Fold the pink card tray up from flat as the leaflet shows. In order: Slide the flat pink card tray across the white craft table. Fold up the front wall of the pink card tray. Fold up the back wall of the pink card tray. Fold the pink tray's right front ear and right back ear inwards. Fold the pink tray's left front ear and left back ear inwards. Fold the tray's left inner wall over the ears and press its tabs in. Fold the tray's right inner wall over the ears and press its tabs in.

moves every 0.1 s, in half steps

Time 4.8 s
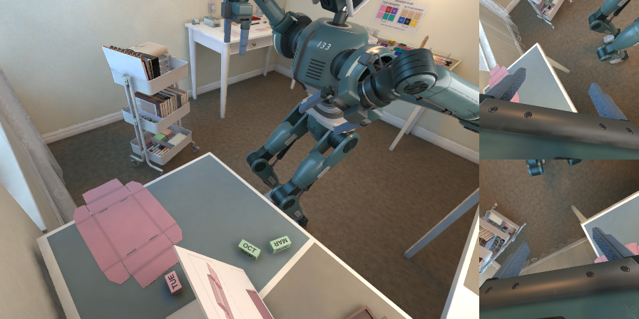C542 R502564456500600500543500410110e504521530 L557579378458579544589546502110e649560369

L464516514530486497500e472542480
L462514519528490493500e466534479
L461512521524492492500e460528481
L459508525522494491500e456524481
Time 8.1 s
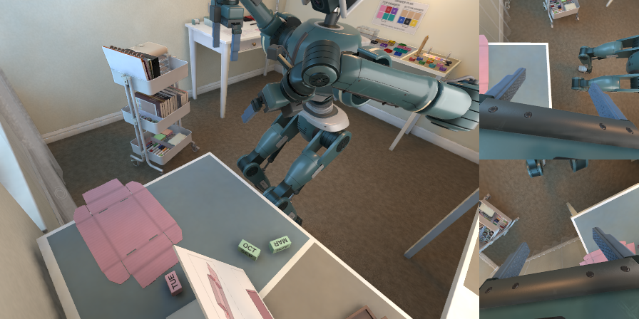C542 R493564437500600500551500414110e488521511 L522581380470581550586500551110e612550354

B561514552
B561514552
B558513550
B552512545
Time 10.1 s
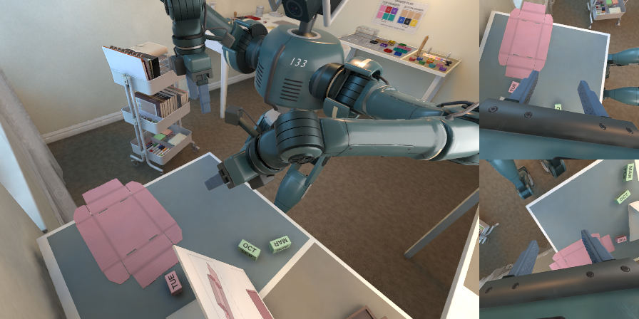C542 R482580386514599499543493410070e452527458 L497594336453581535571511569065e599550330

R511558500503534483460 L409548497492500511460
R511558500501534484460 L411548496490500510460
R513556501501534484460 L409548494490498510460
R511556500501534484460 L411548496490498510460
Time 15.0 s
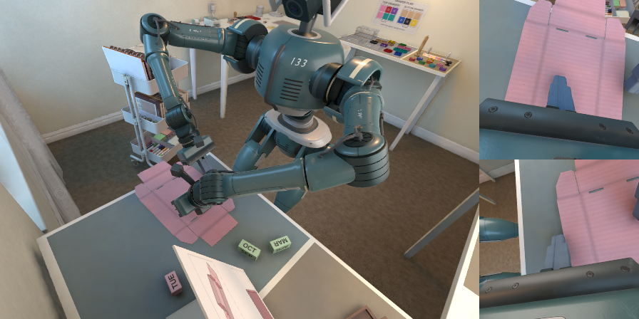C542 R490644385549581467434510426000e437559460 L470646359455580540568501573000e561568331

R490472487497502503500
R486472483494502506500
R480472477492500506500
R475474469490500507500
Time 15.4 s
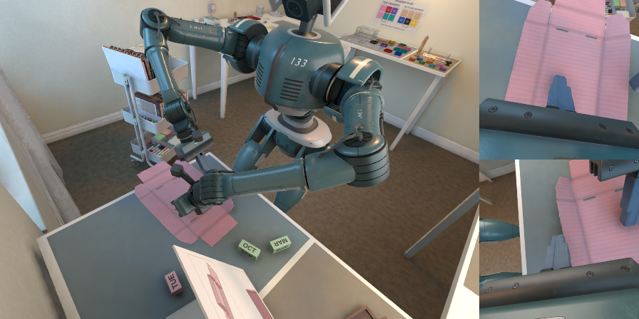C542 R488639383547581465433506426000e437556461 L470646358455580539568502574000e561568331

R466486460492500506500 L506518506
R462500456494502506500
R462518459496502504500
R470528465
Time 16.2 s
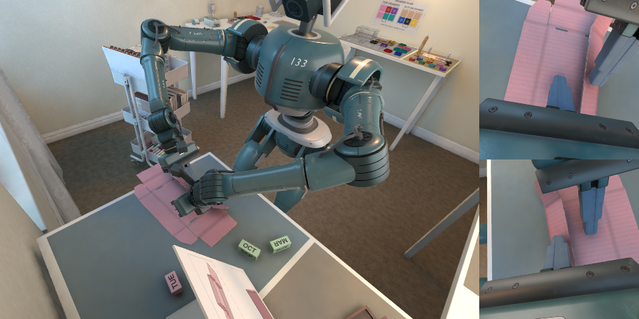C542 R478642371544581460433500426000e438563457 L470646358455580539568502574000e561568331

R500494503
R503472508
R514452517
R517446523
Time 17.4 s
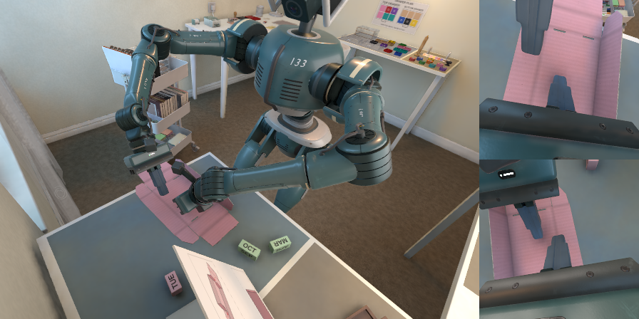C542 R460633357538580454433490426000e440566452 L471645360457581540568500573000e562566331

R465548434493500507500 L527512533e506480500
R475556441493500507500 L508526511
R486554463 L501522501
R496542487 L503518500501500499500
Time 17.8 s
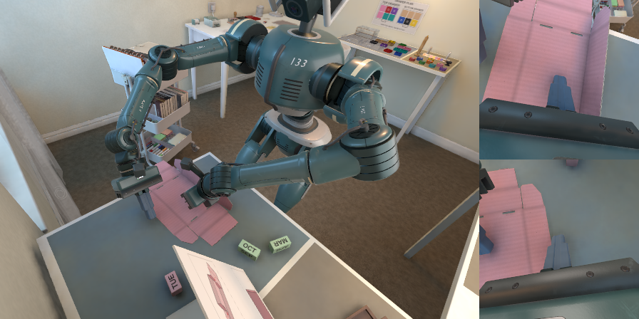C542 R453644343535580451434483426000e447577441 L475646365456581539567501574000e563564331

R499524499
hold
hold
R503508517
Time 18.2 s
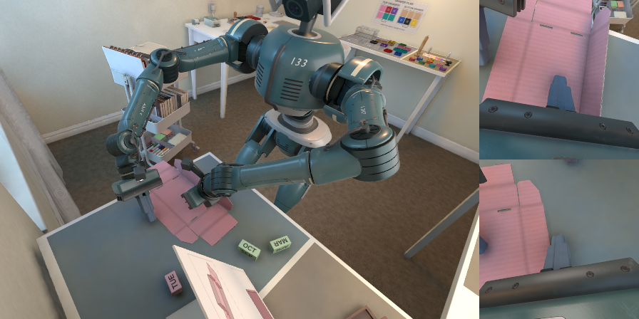C542 R453645343535579450434483427000e447578441 L475646365455580539567501574000e563564331

R504504530
R504500527
R501496513
R504492504
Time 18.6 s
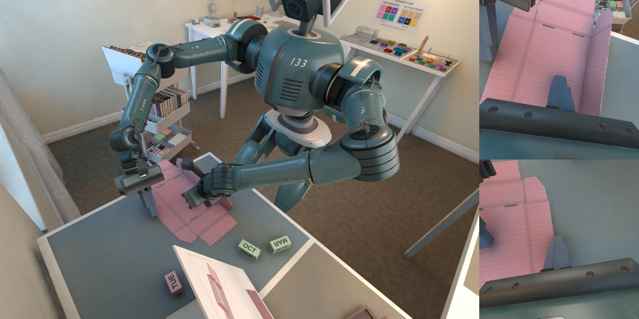C542 R453645347534579449434482427000e444576445 L475646365455580540567500574000e563564331

R504488504
R506484506
R507482507
R510478510504500496500
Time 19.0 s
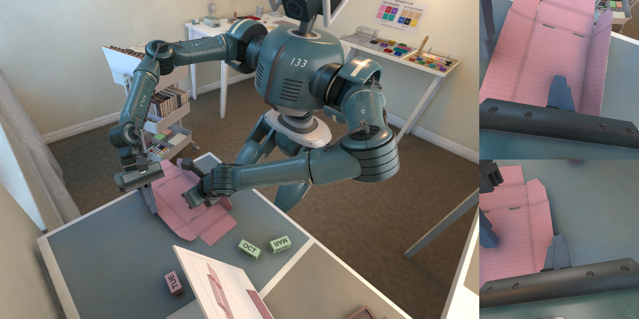C542 R453642348534580450434482427000e443574446 L475646365456580540567500574000e563564331

R513476513508500492500
R520476520514498489500
R525480525517498486500
R533490535516498484500
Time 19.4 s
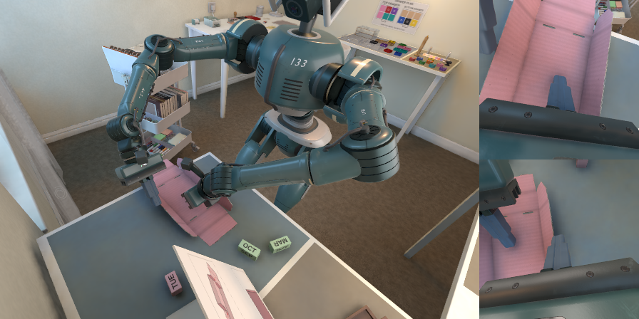C542 R457636351539581456433492426000e443570447 L475646365456580540567500574000e563564331

R537502540513500487500
R537520540
R530528533
R523536525
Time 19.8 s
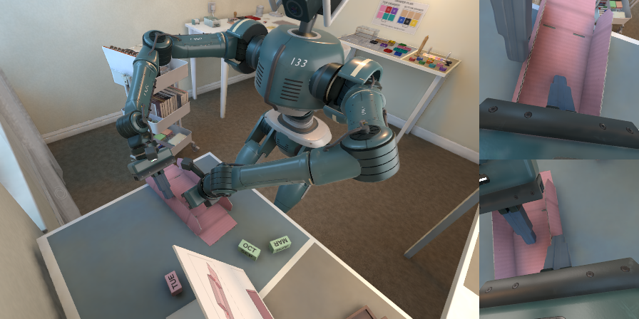C542 R463638358543581459433499426000e440569451 L475646365455580540567500574000e563564331

R517538520
R508530511
R503520506
R497498500
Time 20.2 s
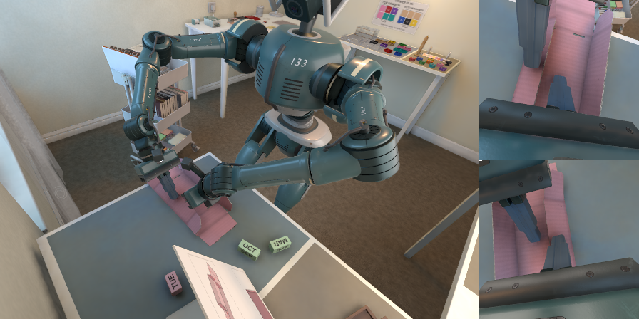C542 R465641361543580459432499426000e439570453 L475646365455580540567500574000e563564331

R493478493
R482458482503498500500e508474486
R477446475503498500540e511474480
R489446486500500500540
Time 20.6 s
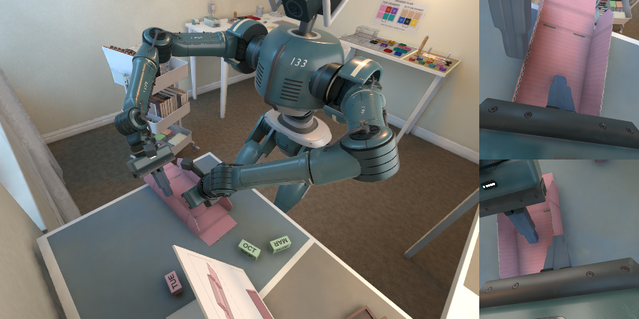C542 R462634358544581461433500426000e441566450 L475646365455580540567500574000e563564331

R501454507500502500540
R494474534500506500540
R480494551501510499540
R473502558501514499540
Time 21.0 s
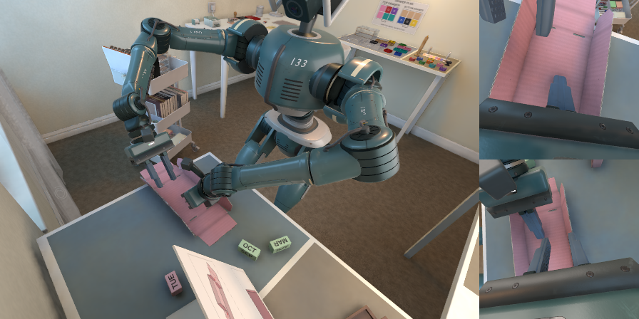C542 R461627363542581459430500429036e438561458 L475646365455580540567500574000e563564331

R473504561500514500540
R475504559500514500540
R476506561500514500540e489480562
R479508561500514500540e492482562
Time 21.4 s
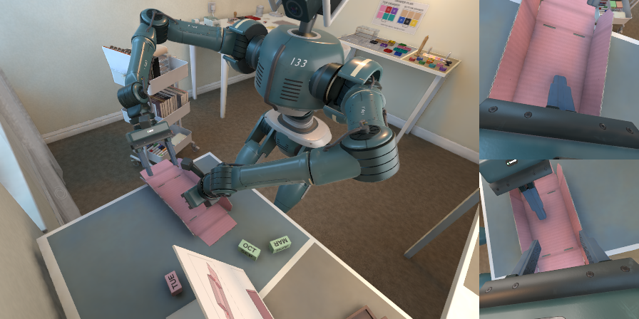C542 R456628375538581455424500436068e434557472 L475646365455580540567500574000e563564331

R483510562501512499538
R484514564501514499500
R487520561500514500500
R493532555500514500500e497514557
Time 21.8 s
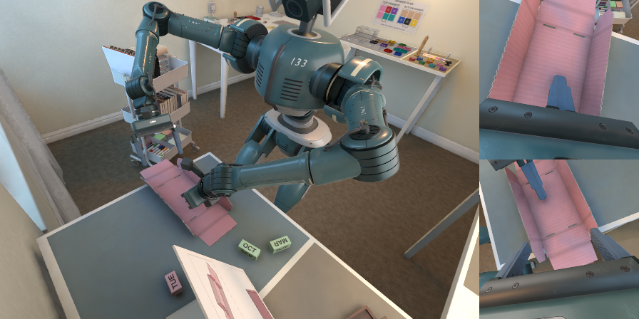C542 R452630389533581451417500444104e433556486 L475646365455580540567500574000e563564331

R497540545501512499500e497524545
R500530525501508499500e499520527
R499512507e499512510
hold
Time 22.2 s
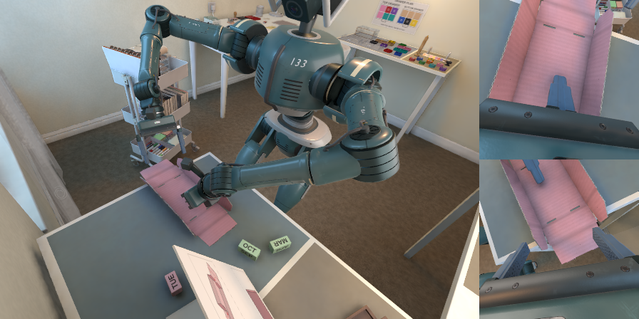C542 R452636397530581449413500450110e433560492 L475646365455580540567500574000e563564331

hold
hold
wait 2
R497502497
hold
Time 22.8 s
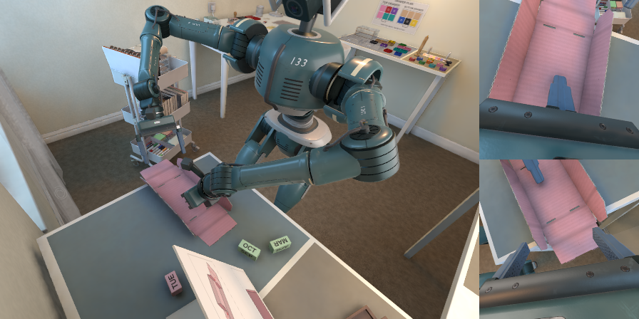C542 R452636396530581449413500450110e433560492 L475646365455580540567500574000e563564331

hold
hold
R508530503500504500500e499516499
R514554503500508500500e496536501
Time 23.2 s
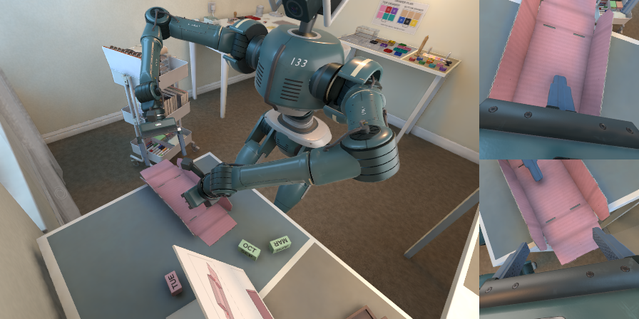C542 R452638396529581448413500451110e433561492 L475646365455580540567501574000e563564331

R493546484e496542484
R466518460e496530473
R453506448
R453502451
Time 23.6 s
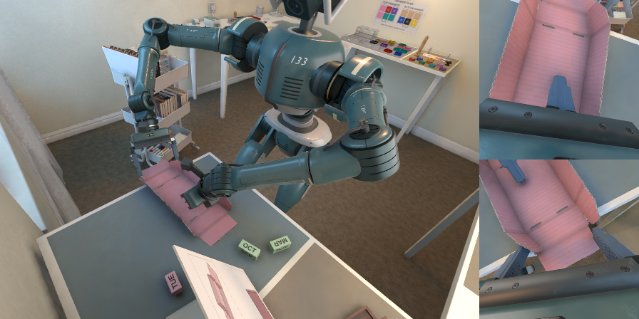C542 R446644389528581448412500453110e432568487 L475646365455580540567501574000e563564331

R470502465500490500500
R490500479500478500460
R510502493500474500460
R520502503499476501460
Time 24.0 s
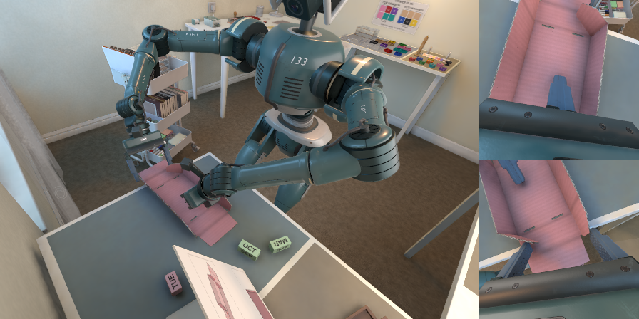C542 R445644385535581453420500440095e432572481 L475646365455580540567501574000e563564331

R523500508499478501460
R524500507500478500465
R524502504501482499500
R524502499501488499500
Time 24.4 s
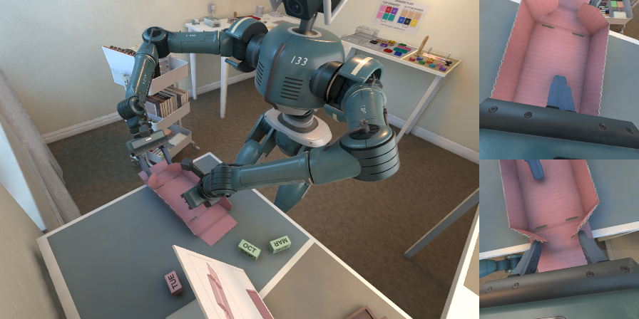C542 R450644387542581458429500430059e432574480 L475646365455580540567501574000e563564331

R525500486500494500500
R530500473500498500512
R534498463
R537498460500500500534
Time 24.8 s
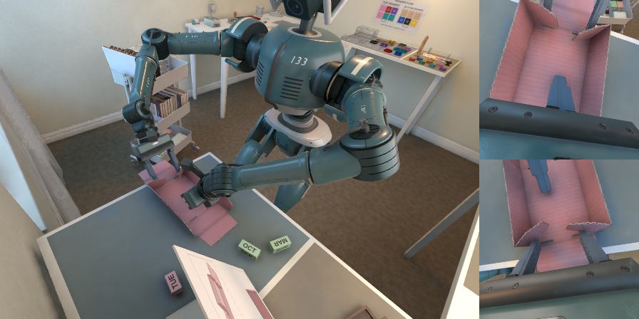C542 R457644381542581459430500428072e433574475 L475646365455580540567501574000e563564331

R535498462
R531500469
R521502479e504492479
R514500486500500500465 L503518500
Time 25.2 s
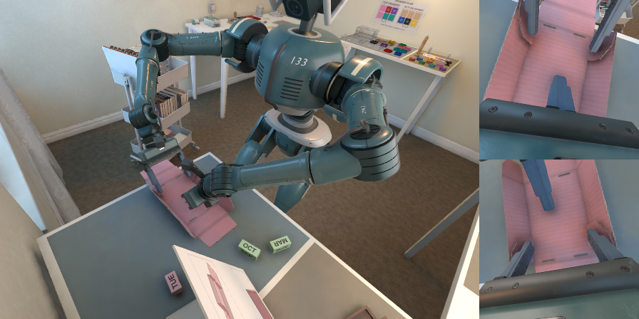C542 R463643376542581459430500428093e434573469 L475646365455580540567501574000e563564331

R506484492
R504462493
R506440492499502499500
R510436487497500497500 L503514500500500497530
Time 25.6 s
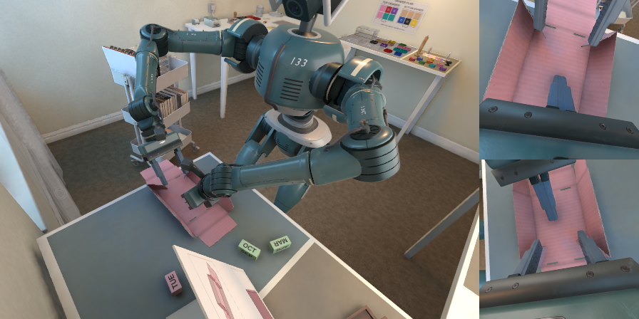C542 R464636374542581459430500428063e434568468 L475646365455580540567501574000e563564331

R510472487496500493500 L503498500500504497500
R507522490496500493500 L506476497499506496540
R503560497494500494500 L513456484499498499540
R500572503 L527448473500490500540
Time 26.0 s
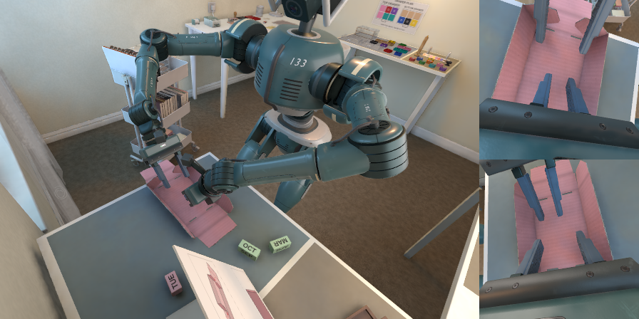C542 R466637372546577456430500428058e434572468 L477642364457581540568500573026e565561330

R499568504497500497500 L538454467500486500540
R499552501 L541460465500484500540
R500530500 L548470466500482500540
L552482467500484500540e568488494
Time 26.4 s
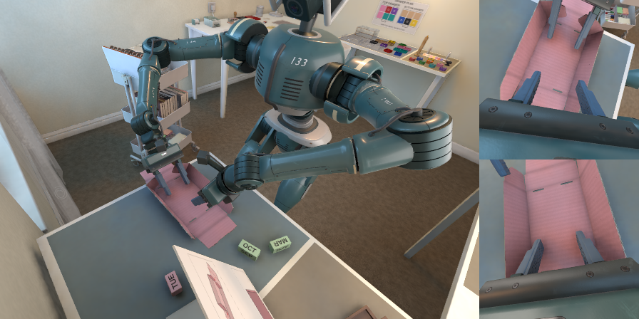C542 R466645372547575454430499428057e434578468 L488632356451581534557501582067e578554329

R500524503e501500493 L555494467501484499540e579512491
L558506470501484499539e578528493
L554522475500482500500e572532496
L544534482500484500500e555534499
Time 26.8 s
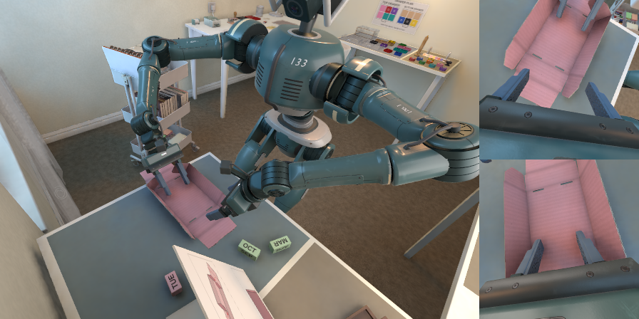C542 R466645372547575454430499428057e434578468 L500634350447581527547500588103e594558328

L527526490501490499500e531524500
Le508512500
hold
hold
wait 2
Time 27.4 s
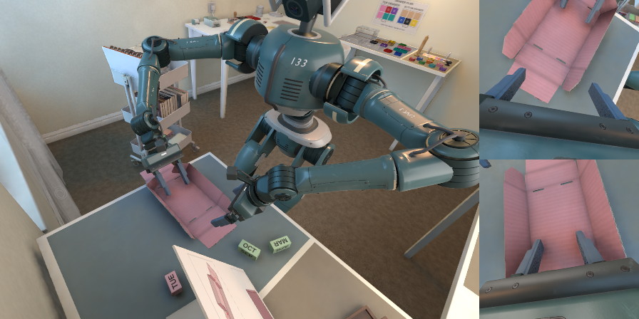C542 R466645372547575454430499428057e434578468 L502637350447581526544500590110e599561327

L497504497
hold
hold
hold
L494530494
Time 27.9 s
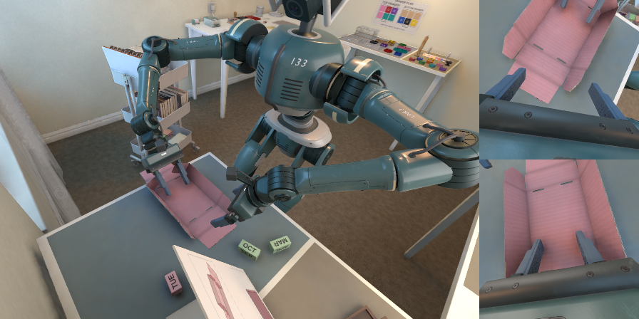C542 R466645372547575454430499428057e434578468 L502637349447581526544500590110e598561327

L487554487500502500500
L473544473
L456518459
L448504451
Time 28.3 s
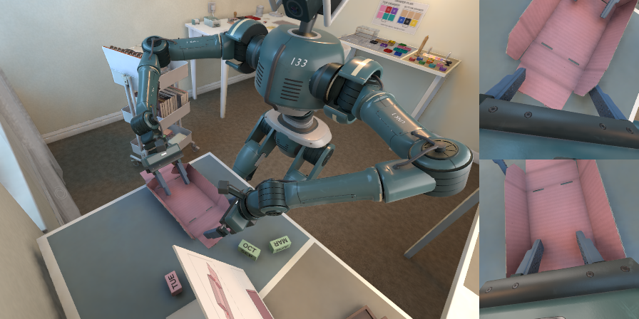C542 R466645372547575454430499428057e434578468 L497644344448581527545500589110e592566326

L449504452500502500500
L462502467499512501500
L479500490499522501460
L494502508500524500460
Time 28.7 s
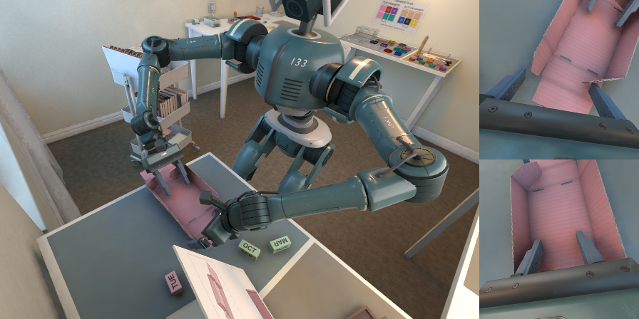C542 R466645372547575454430499428057e434578468 L489644338450581531553500585109e585571326

L503502520500524500460
L507502524500522500460
L507502524500522500465
L504504524500518500500
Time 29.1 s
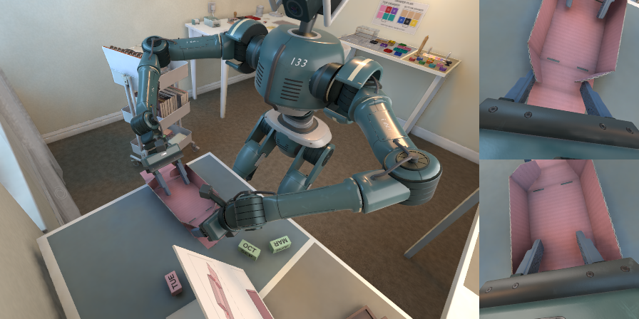C542 R466645372547575454430499428057e434578468 L490645343456581539566500575073e584573326

L497502523500512500500
L484500524
L475500528501502499512e472490503
L465498533
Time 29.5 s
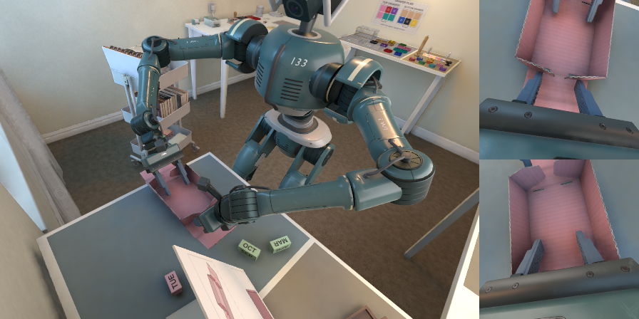C542 R466645372547575454430499428057e434578468 L488644348458581542571500571057e580573327

L462498535500500500538
L462500535
L466500531
L477502520
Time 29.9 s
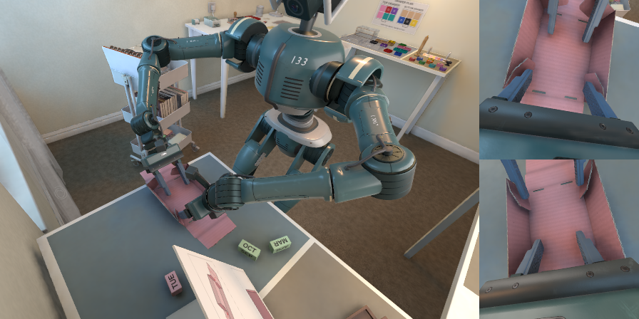C542 R466645372547575454430499428057e434577468 L480644355458581541571500571093e572572328

L489500508500500500484
L499486499497500497500
L506464492493500493500
L510444487486500486500
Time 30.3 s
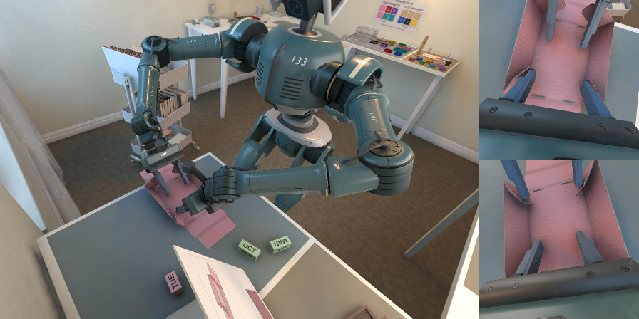C542 R465645372547575454430499428058e434577468 L479640356460583539571501571076e571568328

R501520504506500503509 L513440484480498480482
R500494497508500506500 L525458469472494486500
R499462493513502510540 L541480450466492494500e531438506
R490428499517502517536 L548494441465490501500e537448506
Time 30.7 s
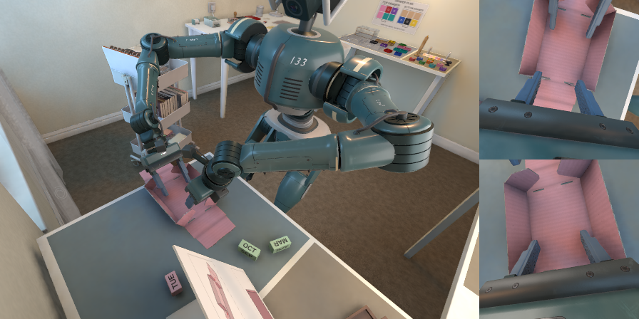C542 R465642371544579457430500429075e435573465 L485631349467592521568508573058e573554330

R477420520520500523500 L547498439465490501500e537466503
R460446540523500523500 L545506438463490500500e541492496
R451486549524500521500 L541514436463490500500e535510493
R463516537514500514500 L535520439463490500500e527516493
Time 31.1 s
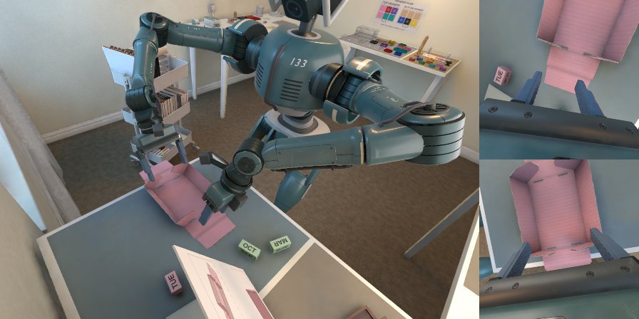C542 R459631377532589469430500429103e435559466 L494631338466594496563526573058e582551329

R482530518506500506482 L530528442463490500500e520526492
R494534506 L523542446462490501500e506538492
R500526497500500500467 L514550452463490500500e492548492
R504528499 L504548473477494500500e486542494
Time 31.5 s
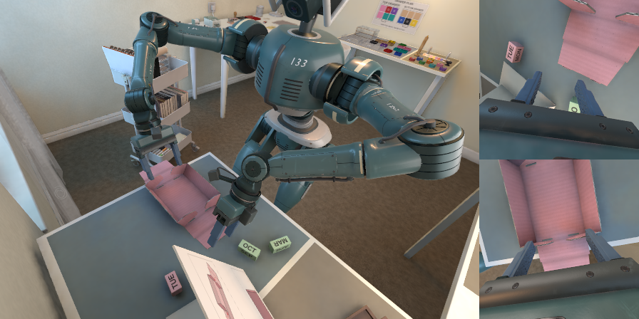C542 R456635380527592471429499429083e435560467 L500639325467588466557547567058e584558327

R506534500503498500471 L499540490
R506536500 L499526499
R506536500504500499500
R503532500
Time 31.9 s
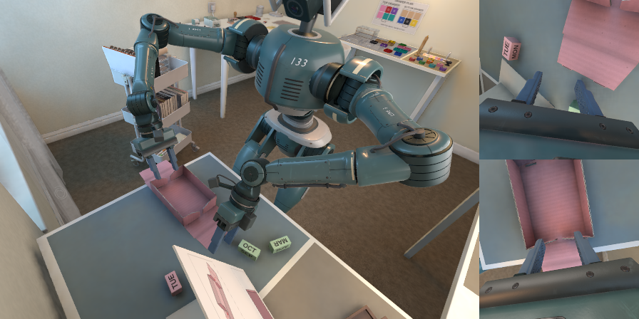C542 R457637379527592471430498429051e435561465 L500643324467586462556550565057e582562327

hold
hold
hold
hold
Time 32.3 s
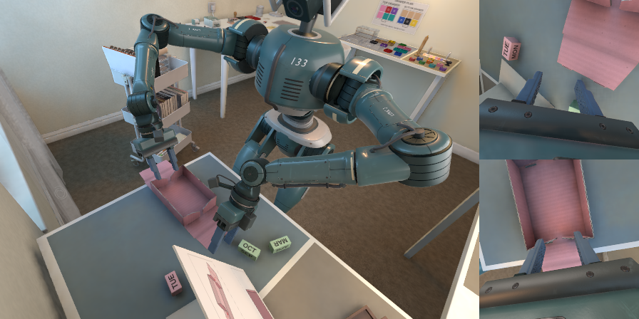C542 R457637379528591470430498429050e435561465 L500643324467586462556550566057e582562327

L484508504500502500500
L475504508
L473500510501504501500
L484496504
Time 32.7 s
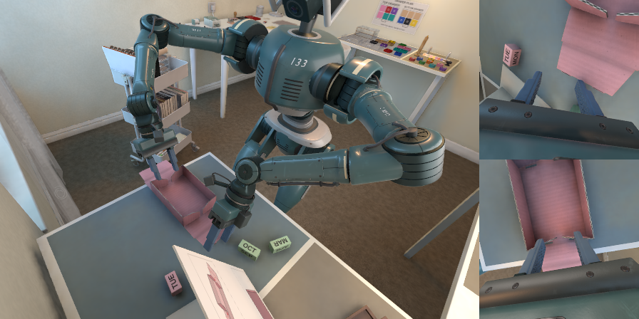C542 R457637379528591470430498429050e435561465 L497643325468587462558550565059e579562327

L492490500
L493484501
L492478506
L489474508
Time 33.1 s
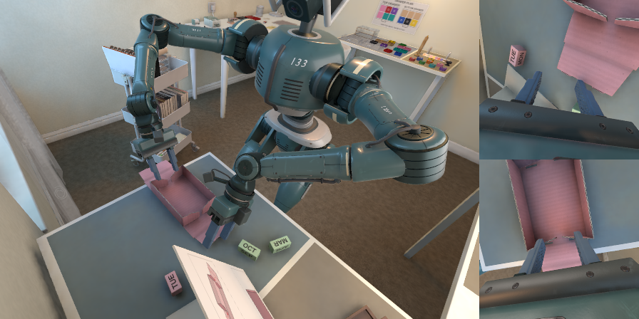C542 R457637379528591470429498429051e435561465 L497640326467587462558550564058e580560328

L482472516
L473470524
L466476534
L466480534
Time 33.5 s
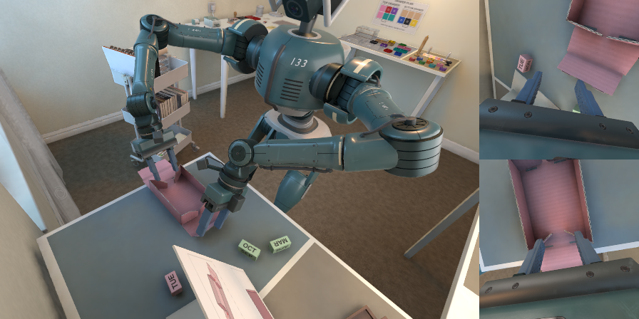C542 R456637379528591470429498429053e435561465 L493634330467586462558550564058e576557329

L486480514
L511482486e524484499
L537502460e549496493
L545532449e555514490
